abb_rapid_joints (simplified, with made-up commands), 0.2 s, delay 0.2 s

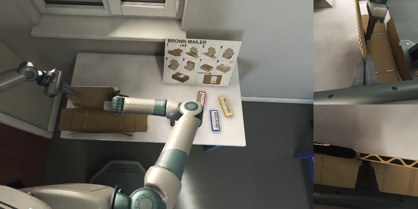R joints 62 27 -96 108 50 -63 90, 527 2 844, 18 30 -94, 1 -95 -30, 0. L joints 73 52 -89 103 107 -57 -46, 558 163 991, -7 -59 -80, -99 -2 10, 2. Torso joints 828. Base. Camera 178 -262 1969, 33 1 -94, 4 -100 0
T_ROB_R: MoveAbsJ [62.2,26.6,-95.9,108.0,50.0,-62.8,89.7], v10, fine, tool0;
T_ROB_R: g_MoveTo 0.0;
T_ROB_L: MoveAbsJ [73.3,52.1,-88.9,103.4,107.2,-56.8,-46.2], v10, fine, tool0;
T_ROB_L: g_MoveTo 2.4;
Set_torso [828.5];
Set_base [0.0,0.0,0.0];

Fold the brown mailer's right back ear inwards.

T_ROB_R: MoveAbsJ [63.1,29.0,-96.4,110.5,53.8,-64.1,87.7], v100, fine, tool0;
T_ROB_L: MoveAbsJ [72.9,51.8,-89.3,103.3,106.5,-56.7,-46.4], v30, fine, tool0;
T_ROB_L: g_MoveTo 0.0;
Set_base [0.1,0.1,0.0];
